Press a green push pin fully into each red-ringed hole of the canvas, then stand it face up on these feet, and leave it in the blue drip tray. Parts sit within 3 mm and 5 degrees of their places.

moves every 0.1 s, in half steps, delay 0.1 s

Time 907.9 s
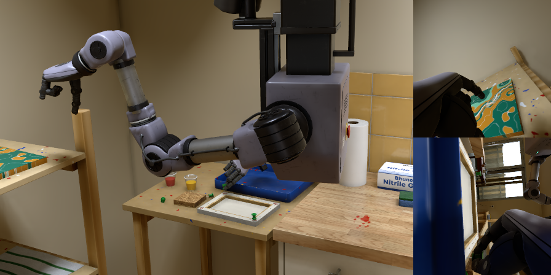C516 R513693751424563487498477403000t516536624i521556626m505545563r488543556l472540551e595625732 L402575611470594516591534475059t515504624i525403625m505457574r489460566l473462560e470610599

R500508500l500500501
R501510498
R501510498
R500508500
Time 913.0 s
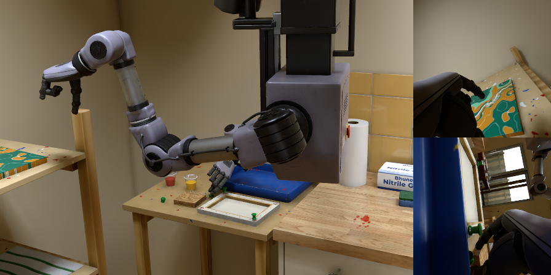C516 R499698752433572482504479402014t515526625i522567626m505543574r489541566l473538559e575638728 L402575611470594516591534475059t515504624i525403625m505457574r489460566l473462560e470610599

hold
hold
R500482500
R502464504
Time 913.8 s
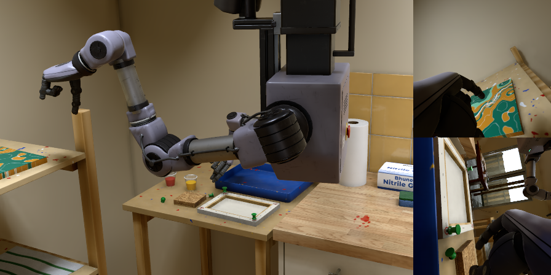C516 R502684759433572481504478403014t515526625i522567626m505543574r489541566l473538559e578631732 L402575611470594516591534475059t515504624i525403625m505457574r489460566l473462560e470610599

R539432562
R535442553502500501500
R526458537502502501500
R519470526
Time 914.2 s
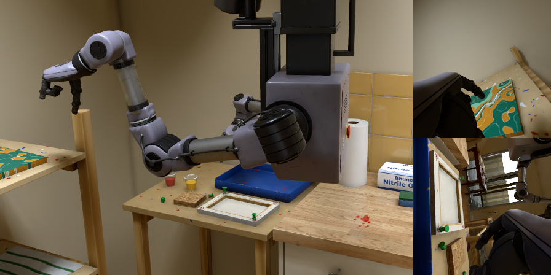C516 R511669772433572482504479402014t515526625i522567626m505543574r489541566l473538559e577620738 L402575611470594516591534475059t515504624i525403625m505457574r489460566l473462560e470610599

R509486512
R502496504
hold
hold
hold
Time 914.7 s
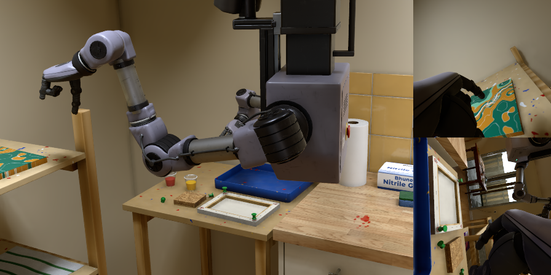C516 R512667774433572482503479402014t515526625i522567626m505543574r489541566l473538559e576619738 L402575611470594516591534475059t515504624i525403625m505457574r489460566l473462560e470610599

hold
R487514483t500504500i500496500
R472532461500498500500t500505499i500496499
R459550437t500510498i499491498m500500498r500500499l500500499
R451560420t500501500i500499500m500500501r500499500l500500501
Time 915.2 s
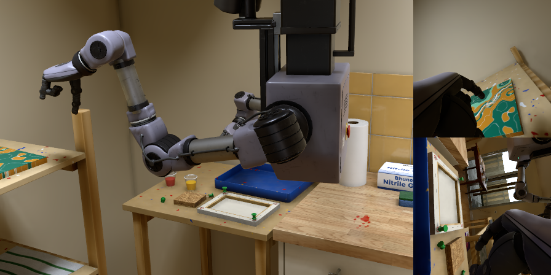C516 R508672768433572482504479402008t515530624i522563625m505543574r489541566l473538559e579623736 L402575611470594516591534475059t515504624i525403625m505457574r489460566l473462560e470610599

R456570423t500505499i499496499m500500499l500499500
R465576436t500497501i500502501m500500501r500500501l500500501
R480566464
R491552488
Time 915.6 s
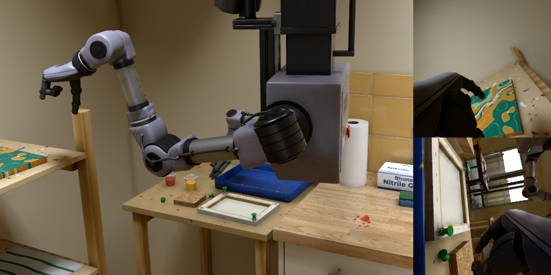C516 R500686754433572481504479402003t515534624i522560625m505543573r489540566l473538559e580631732 L402575611470594516591534475059t515504624i525403625m505457574r489460566l473462560e470610599

R498528499
hold
hold
hold
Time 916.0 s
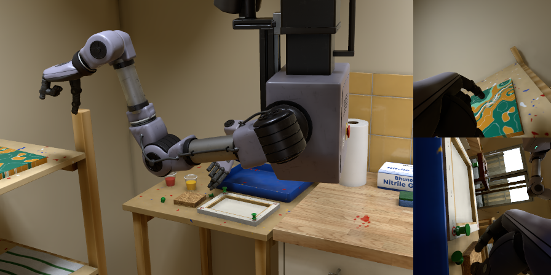C516 R499693752433572481504479402007t515531625i522562626m505543574r489540566l473538560e577636729 L402575611470594516591534475059t515504624i525403625m505457574r489460566l473462560e470610599

R500524500
R502546501502502501500
R498542499
R500528500
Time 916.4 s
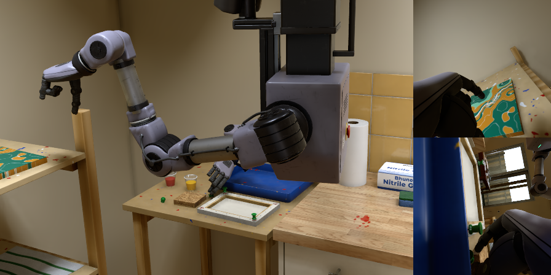C516 R499699752432571482504479402007t515531625i522562626m505543574r489540566l473538560e575638728 L402575611470594516591534475059t515504624i525403625m505457574r489460566l473462560e470610599

R499512502501500498500
hold
hold
hold
Rt501503500i500497500
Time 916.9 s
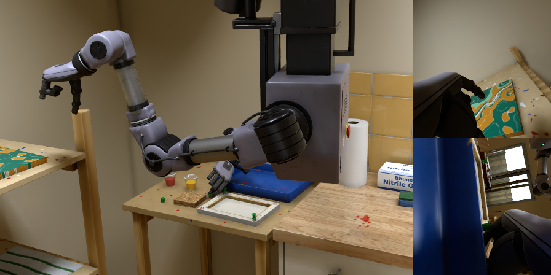C516 R498701753433572483504480402005t514533624i522562626m505543574r489540566l473538560e572639727 L402575611470594516591534475059t515504624i525403625m505457574r489460566l473462560e470610599

Rt501504500i499495500
Rt501504500
R501502498t501505500i499495500
Rt501502500i500497499
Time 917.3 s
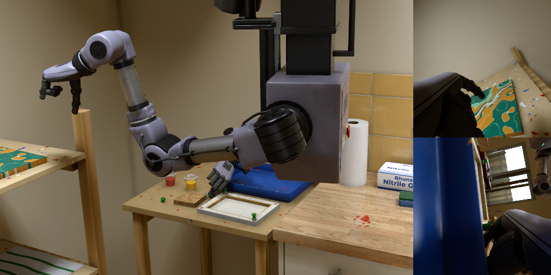C516 R499701753433572483504480402001t514535624i521558626m505543574r489540566l473538560e572639727 L402575611470594516591534475059t515504624i525403625m505457574r489460566l473462560e470610599

Rt502508497i499491496m500500498r500500498l500500498
Rt503514494i499485493m500500497r500500497
Rt503516494i499483493m500500497r500500497l500500497
R500498500t502514495m500500497r500500497
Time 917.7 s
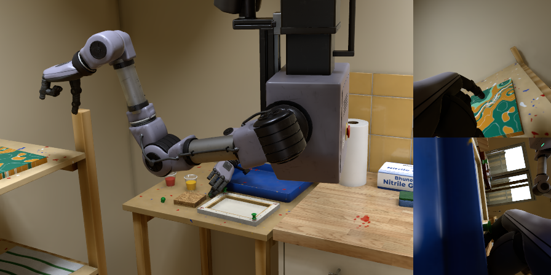C516 R498701752433572482504480402000t514538623i521557625m505543572r489540564l473538558e572639727 L402575611470594516591534475059t515504624i525403625m505457574r489460566l473462560e470610599

R500490500m500500497r500500497l500500498
R500478500t503511496i499486494m500500497r500500497l500500498
R502468501t503506498i499492497m500500497r500500497l500500498
R500472500t504504499i500493498m500500497r500501497l500500498
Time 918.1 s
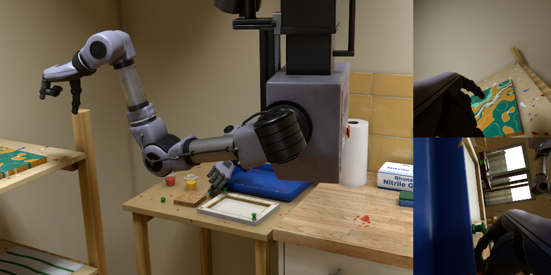C516 R499697752433572483503480402000t513538623i521556625m505544568r489540560l473538555e575637728 L402575611470594516591534475059t515504624i525403625m505457574r489460566l473462560e470610599

Rm500500497l500501498
R499496497t503506499r500501498l500501498
Rm500501498r500501499
hold
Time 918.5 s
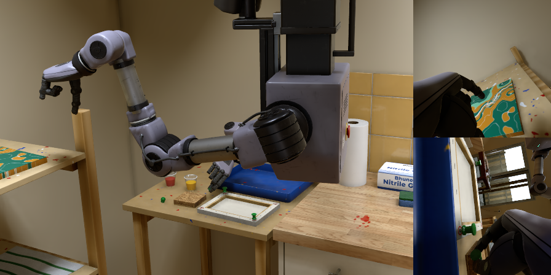C516 R499695752433572483503480402000t514536624i521557626m505544564r488542557l473539553e577636729 L402575611470594516591534475059t515504624i525403625m505457574r489460566l473462560e470610599

R503488499499500497500t501507498l500501499
R503468495497502489500
R510456485496502476500
R518456471494504461500
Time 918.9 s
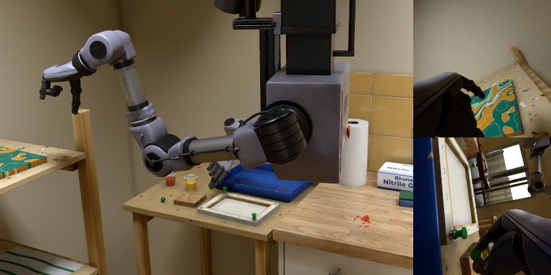C516 R499691751437576482501478402000t514537624i521557626m505545564r488542557l472540552e579635730 L402575611470594516591534475059t515504624i525403625m505457574r489460566l473462560e470610599

R525466464492508453500t502507498i499492497
R528476463491508450500t502509497i499491496r500501499
R532486463492510448500t502511496i499489495m500500499
R536494466495510447500t503512496i499488495
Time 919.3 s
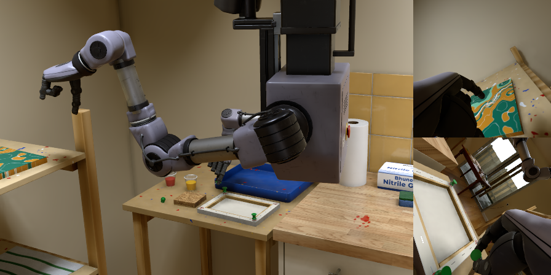C516 R507684742472594481485476404000t513537624i521556625m505545563r488543556l472540552e586628733 L402575611470594516591534475059t515504624i525403625m505457574r489460566l473462560e470610599

R542502463496512446500t503513495i499486494l500500499
R549508460498514442500t504515495i499484494
R552512462498516442500i499484493
R555512461499516441500t504514495
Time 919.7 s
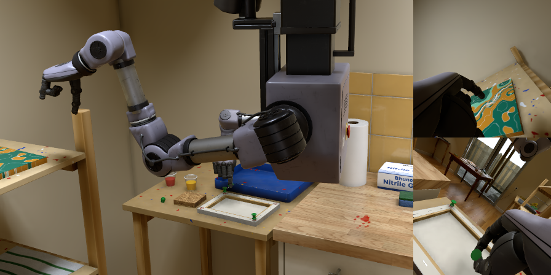C516 R519686734511597480466485407000t513538623i521556625m505544563r488543556l472540551e589629732 L402575611470594516591534475059t515504624i525403625m505457574r489460566l473462560e470610599

R560514457500516439500
R562518456501518437500
R567520461503518443500
R572522465502516447500
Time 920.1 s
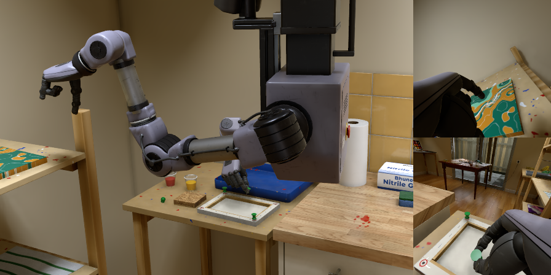C516 R535689725550583477452505412000t513538623i521556625m505544563r488543556l472540551e592633729 L402575611470594516591534475059t515504624i525403625m505457574r489460566l473462560e470610599

R568520474503510462500
R556518486501504479500t504512496i499488495
R538512496t504510497i499489496m500501500
R516506501t503505499i499494498
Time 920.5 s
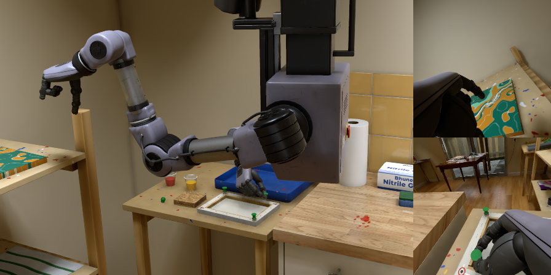C516 R547692721564573475450515415000t513538624i521556625m505545563r488543556l472540551e597631728 L402575611470594516591534475059t515504624i525403625m505457574r489460566l473462560e470610599

hold
hold
Rm500499501l500500501
R509500501
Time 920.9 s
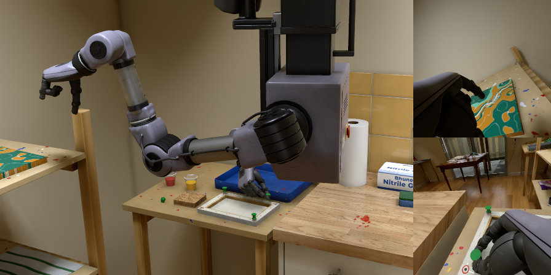C516 R548693721563573475450515415000t514536624i521557625m505545563r488543556l472540551e598630728 L402575611470594516591534475059t515504624i525403625m505457574r489460566l473462560e470610599

R526502500501502498500
R533506500
R529506499
R515506498
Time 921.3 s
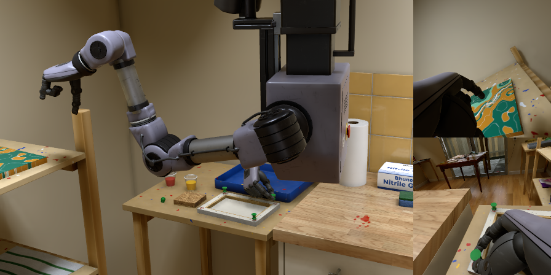C516 R553694721564573475449516415000t514536624i521557625m505544564r488543556l472540552e601625730 L402575611470594516591534475059t515504624i525403625m505457574r489460566l473462560e470610599

R507508500
R503508499
R500508500
R500508500
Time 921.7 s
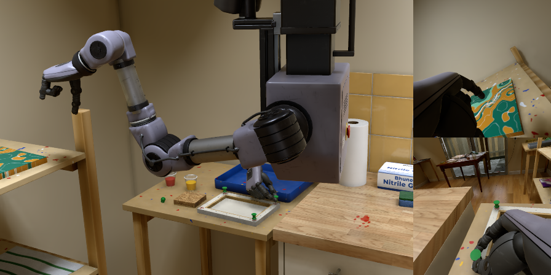C516 R555695721564573475449515415000t514536624i521557625m505544564r488543556l472540552e602623730 L402575611470594516591534475059t515504624i525403625m505457574r489460566l473462560e470610599

R499510497
R498510499502500501500
R500508500t501508497
R501508498t500509497i499491497
